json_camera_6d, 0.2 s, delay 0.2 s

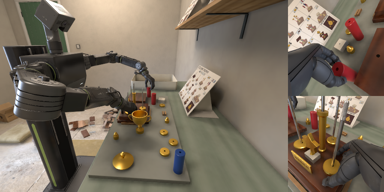R -85 94 767, -10 62 78, 98 -7 18, 45, tips 13 1 105, 13 79 105, 5 37 61, -8 34 52, -18 32 47. L 48 -62 1087, 1 93 37, -83 -20 52, 26, tips 13 -13 104, 20 -53 106, 5 -51 106, -8 -34 51, -17 -33 47. Base. Camera 440, 0 -93 -37
{"right": {"position": [-0.085, 0.094, 0.767], "rotation": [-0.160, -0.785, 0.599, 0.982, -0.066, 0.175], "gripper": 0.045, "thumb": [0.013, 0.001, 0.105], "index": [0.013, 0.079, 0.105], "middle": [0.005, 0.037, 0.061], "ring": [-0.008, 0.034, 0.052], "little": [-0.018, 0.032, 0.047]}, "left": {"position": [0.048, -0.062, 1.087], "rotation": [-0.558, 0.315, -0.767, -0.830, -0.202, 0.520], "gripper": 0.026, "thumb": [0.013, -0.013, 0.104], "index": [0.020, -0.053, 0.106], "middle": [0.005, -0.051, 0.106], "ring": [-0.008, -0.034, 0.051], "little": [-0.017, -0.033, 0.047]}, "base": [0.000, 0.000, 0.000]}

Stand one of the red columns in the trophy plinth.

{"right": {"position": [-0.083, 0.070, 0.755], "rotation": [-0.160, -0.784, 0.599, 0.982, -0.065, 0.177], "gripper": 0.015, "thumb": [0.013, 0.021, 0.105], "index": [0.014, 0.055, 0.104], "middle": [0.005, 0.037, 0.059], "ring": [-0.008, 0.035, 0.052], "little": [-0.017, 0.033, 0.047]}, "left": {"position": [0.047, -0.091, 1.073], "rotation": [-0.558, 0.315, -0.767, -0.830, -0.202, 0.521], "gripper": 0.011, "thumb": [0.014, -0.033, 0.100], "index": [0.018, -0.044, 0.103], "middle": [0.005, -0.041, 0.102], "ring": [-0.008, -0.035, 0.048], "little": [-0.017, -0.033, 0.045]}, "base": [0.000, 0.000, 0.000]}
